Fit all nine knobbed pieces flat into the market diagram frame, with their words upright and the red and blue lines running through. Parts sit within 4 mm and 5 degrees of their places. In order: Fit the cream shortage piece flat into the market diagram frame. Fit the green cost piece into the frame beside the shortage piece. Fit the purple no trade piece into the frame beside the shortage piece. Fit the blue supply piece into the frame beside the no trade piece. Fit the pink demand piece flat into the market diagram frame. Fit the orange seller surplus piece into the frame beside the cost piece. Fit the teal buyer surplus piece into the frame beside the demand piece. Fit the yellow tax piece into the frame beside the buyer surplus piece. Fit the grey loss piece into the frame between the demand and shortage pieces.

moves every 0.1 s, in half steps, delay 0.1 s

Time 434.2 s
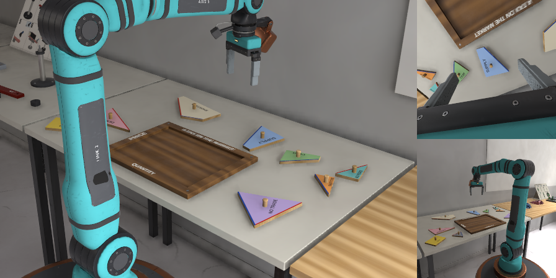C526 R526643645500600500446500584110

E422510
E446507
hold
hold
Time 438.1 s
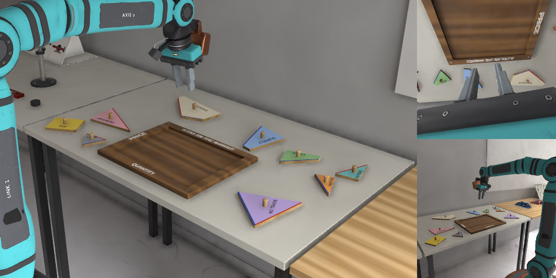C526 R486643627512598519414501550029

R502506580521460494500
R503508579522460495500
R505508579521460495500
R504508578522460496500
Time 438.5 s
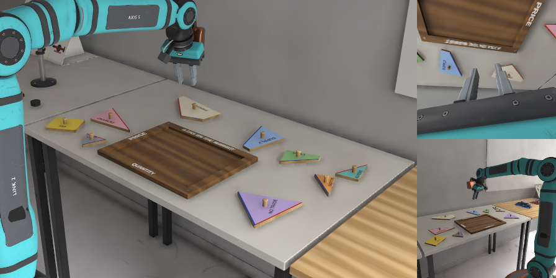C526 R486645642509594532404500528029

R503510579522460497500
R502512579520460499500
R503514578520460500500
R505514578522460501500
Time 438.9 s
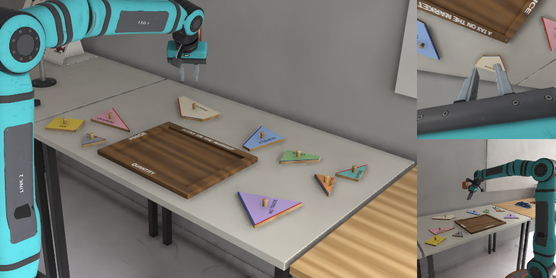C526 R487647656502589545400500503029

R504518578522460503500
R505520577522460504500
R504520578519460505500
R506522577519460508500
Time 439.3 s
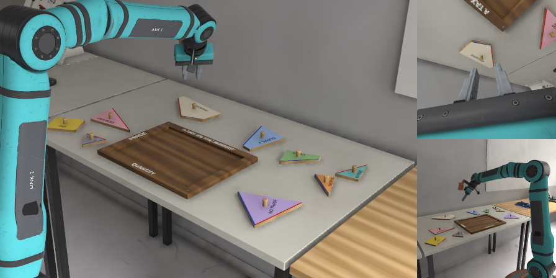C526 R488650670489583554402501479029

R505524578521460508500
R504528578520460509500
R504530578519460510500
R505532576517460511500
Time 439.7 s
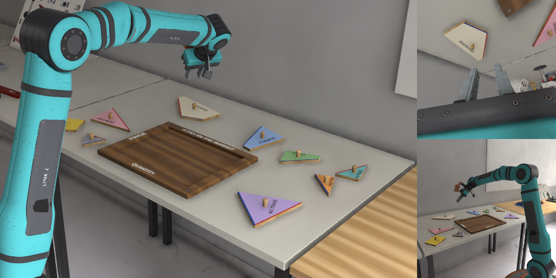C526 R489655685471576558410500456029

R506538577516460512500
R507544577516460513500
R507554578516460515500
R504564575515460516500
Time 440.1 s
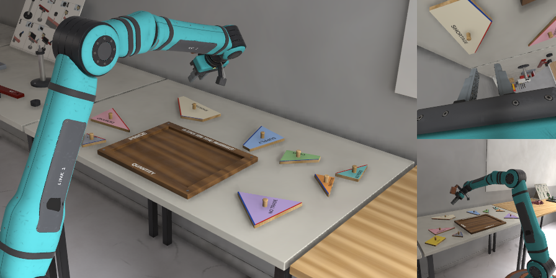C526 R490662699452568556424500435029

R504570565512466514500
R503570551509472510500
R501560533506482508500
R500548517504490505500
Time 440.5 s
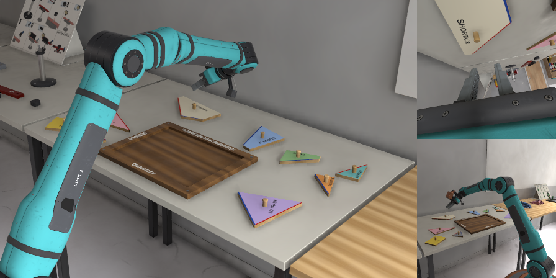C526 R491675711436560548440500420029

R499532506
R500520500501498502500
hold
hold
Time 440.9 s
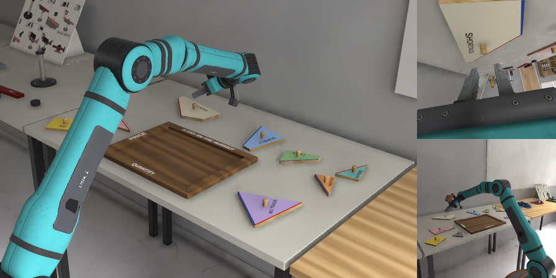C526 R491682714432557546444500417029

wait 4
R499494496
hold
hold
hold
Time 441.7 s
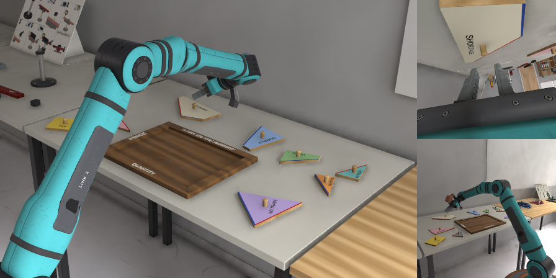C526 R491682713432557546444500417029

R488510503
R480526509
R480538509
R487540506
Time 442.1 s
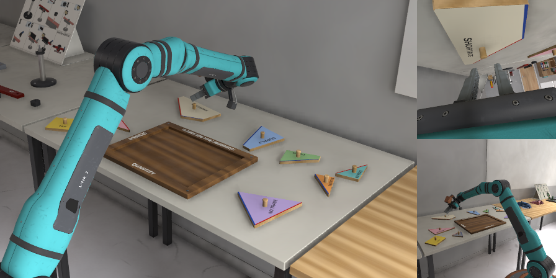C526 R489685715432557546444500417029

R494532502
R496522501
R499512498
R499506498
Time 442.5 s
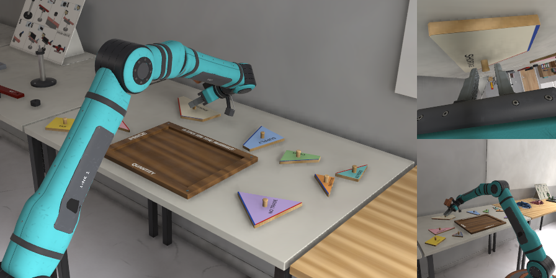C526 R488691715432557546444500417029

hold
hold
R501496497502500499470
hold
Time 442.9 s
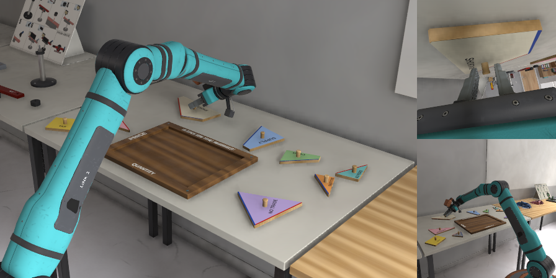C526 R488692715432557546444500417029

hold
R499496498
R499494498500502500500
R498478497
R499456491500506500500
R498432480500514500500
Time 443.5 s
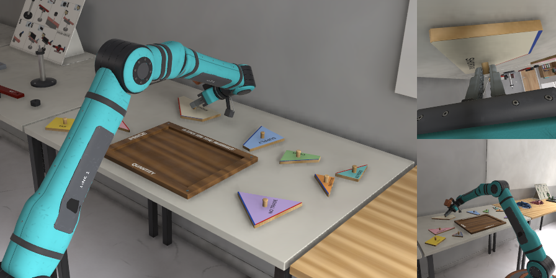C526 R488692715433557547443500418012

R496418466500524500500
R495426452500534500500
R494446444502542499500
R493470442501546499500
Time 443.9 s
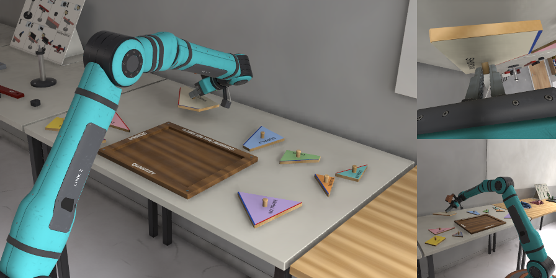C526 R487680711439557554433500425012

R492484439500546500500
R494492440500546500500
R493496438500546500500
R494496439500546500500
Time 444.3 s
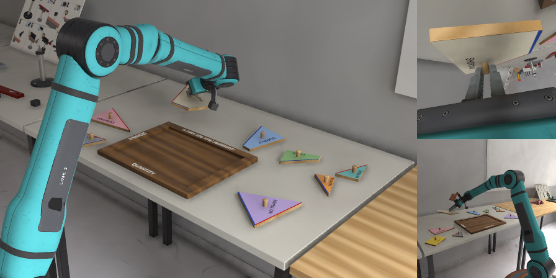C526 R486676701456557569415500447012

R492496439498544499500
R492496439498544499500
R492496440499546497500
R493496439499546498500
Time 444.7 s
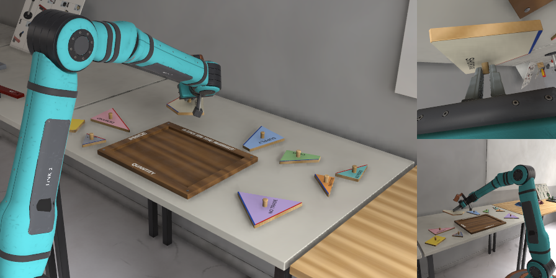C526 R485676690477557579404500472012

R493494439496546499500
R492492440494544499500
R492490443492544499500
R494490446490542500500
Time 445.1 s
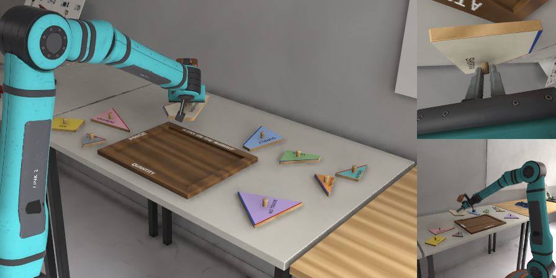C526 R484676680500559581400500500012

R495488450488540501500
R494486456488534502500
R495486462488528502500
R496488466488526503500
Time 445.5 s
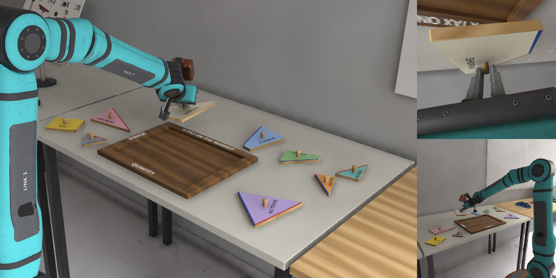C526 R483674671518564574403500524012

R497488468490524503500
R497488465490526503500
R497490463492528503500
R497494460496530502500
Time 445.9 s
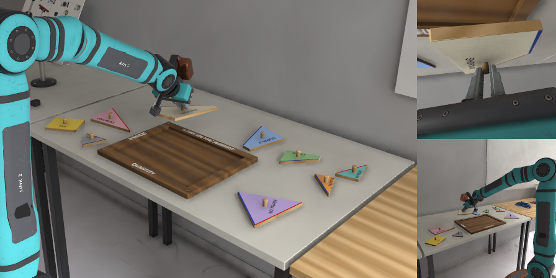C526 R482673666528569567408500538012

R497496460500530500500
R497498459502530499500
R496502461505528497500
R494502466507526496500
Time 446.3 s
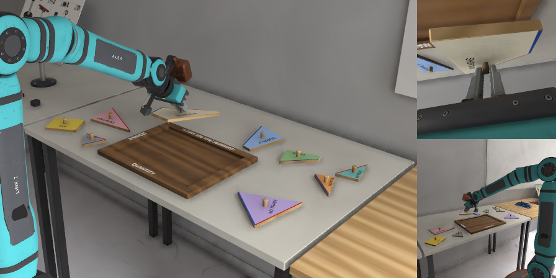C526 R481673659539570560416500554012

R496504466508524494500
R496504468508524494500
R495506465509526492500
R494504460508530491500
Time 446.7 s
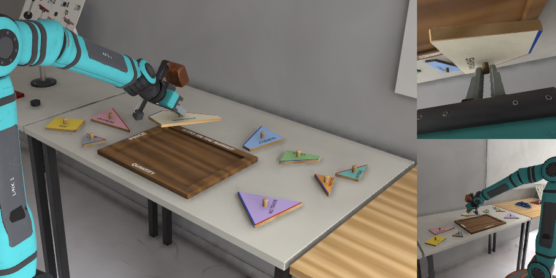C526 R481674653550566556425500566012

R494506453509534489500
R494504448508538491500
R493502444508542491500
R492500441505544494500
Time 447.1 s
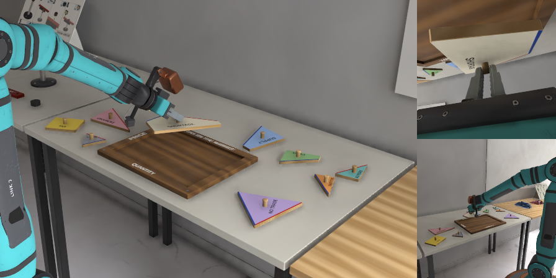C526 R480676646564561548440500580012

R492500440503546495500
R492498438501546498500
R492498438498548499500
R492498439498548499500
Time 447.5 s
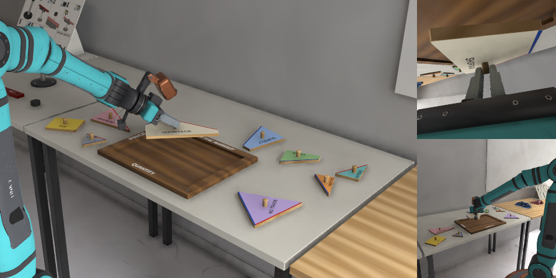C526 R479676636576557531463500593012

R492500439500548500500
R492498438500546500500
R492498438500546500500
R492498439498546502500
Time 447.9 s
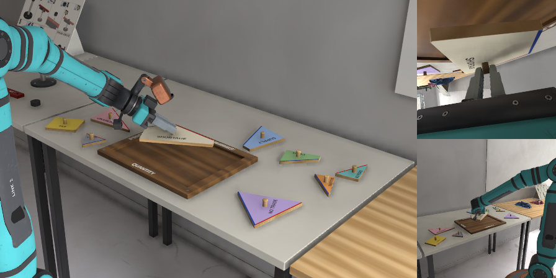C526 R477676625582557508491499600012

R492500438498548502500
R491504438498548502500
R491512439500546500500
R492524445500542500500
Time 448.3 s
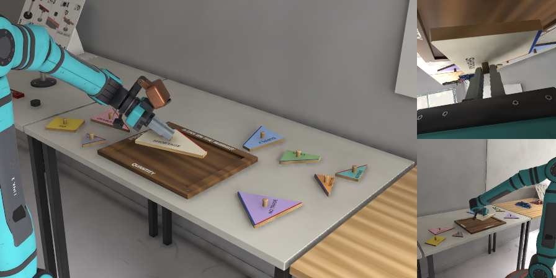C526 R476676615581557485519500598012

R491532451498536501500
R493540465499528503500
R494542474499520503500
R497534484
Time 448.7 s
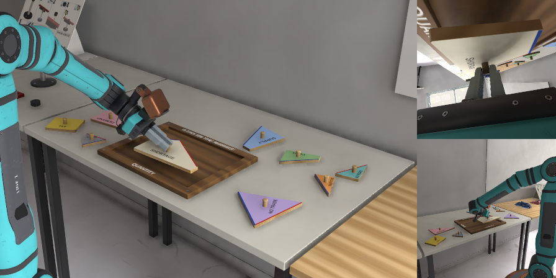C526 R475681606576557468540499592012

R498520492
R500508496
R499502498
hold
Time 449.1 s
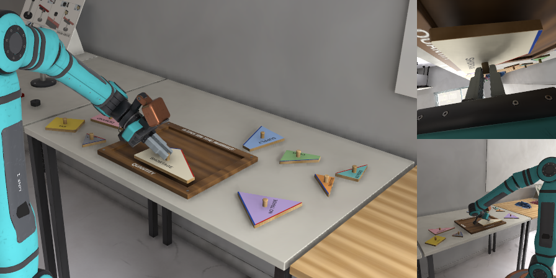C526 R475686605574557464544500590012

hold
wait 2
R499500498
R499502498499500498500
R500504500
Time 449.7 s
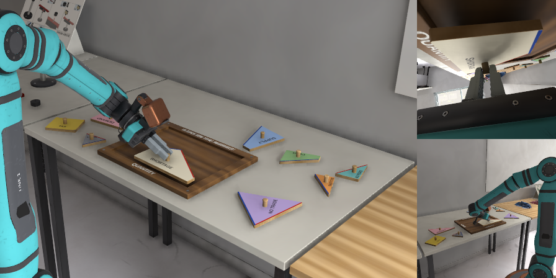C526 R475687605573557464544500590012

R500508500
R499510498
R499510494
R498508492
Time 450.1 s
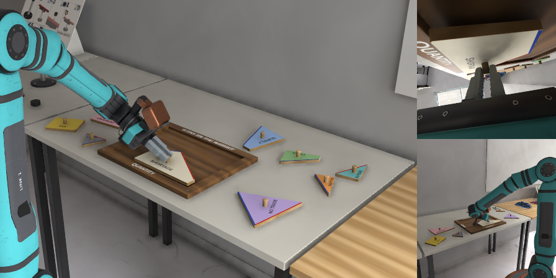C526 R475689605574557463544500590012

R500506491
R500504491
hold
R499500494502500499517
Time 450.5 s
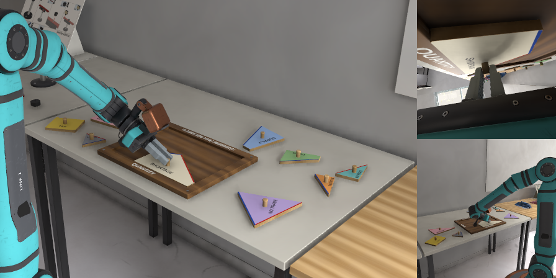C526 R475690604574557464544500590012

hold
R500500496
hold
hold
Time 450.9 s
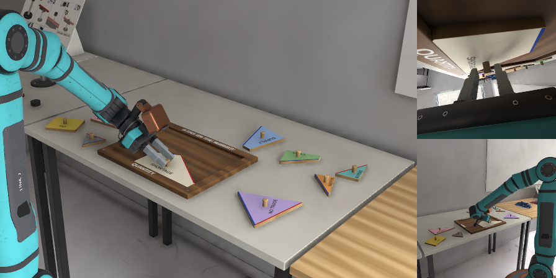C526 R475690603574557464544499590029

hold
R504478498
R512458501500502500500
R535438507501504502500
R562432516
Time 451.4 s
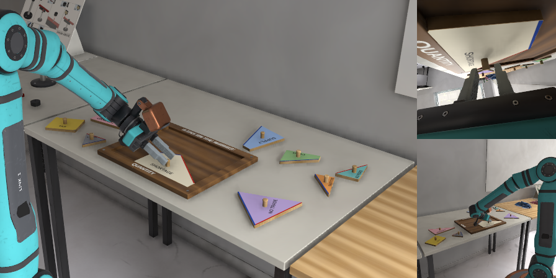C526 R476688603574557464544500590029

R594444522502506504500
R615462527502506504500
R628482530502508504500
R631492532502508504500
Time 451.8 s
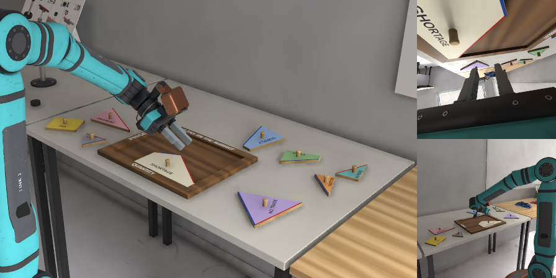C526 R490678607571559462547500588029

R632496532504508503500
R633496532503508501500
R633496533503508501500
R635498533504506502500
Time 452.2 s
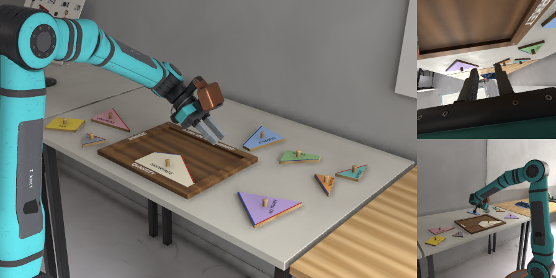C526 R513677613567561459552500585029

R633498532504506502500
R634498531504508502500
R633502532502508503500
R631504532502508503500
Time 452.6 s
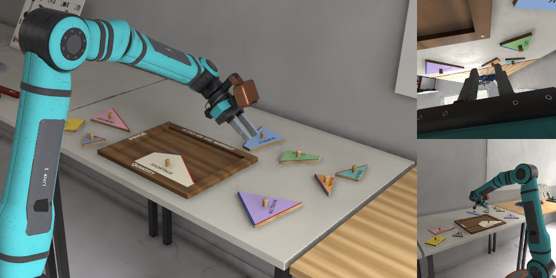C526 R537677619564564457556500583029

R618510530
R602512525503504500500
R577516518503504500500
R557516513
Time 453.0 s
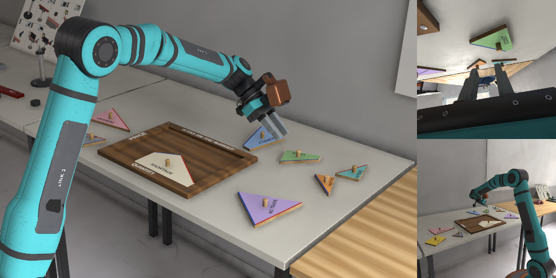C526 R558679625561565455560500580029

R535514506
R518510504
R506506501
hold
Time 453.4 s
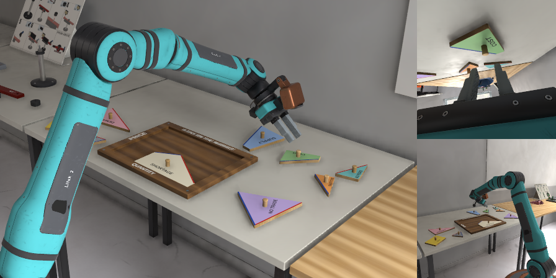C526 R566682627560566454561500580029

hold
hold
R510512490500502500500
R518528484
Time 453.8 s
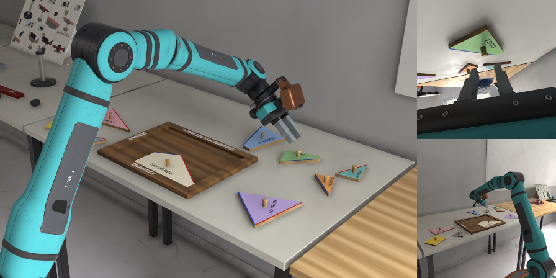C526 R566683627560566455561500580029

R519540483
R511540489
R505532494
R502522496501500502500
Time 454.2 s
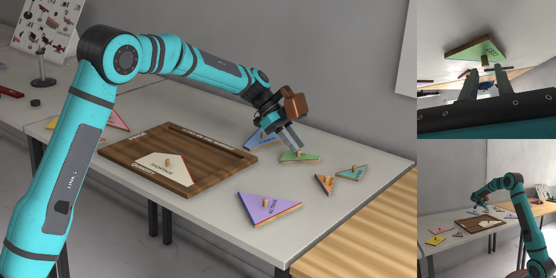C526 R569690625559566454561500579029

R500512497
hold
hold
R500498497500500500470
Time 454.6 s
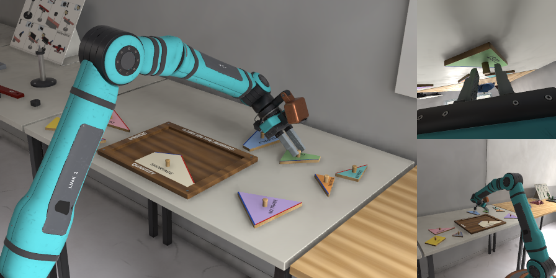C526 R570692625559567454561500579029

hold
hold
R499498498
R499494498
R496478498500498500500
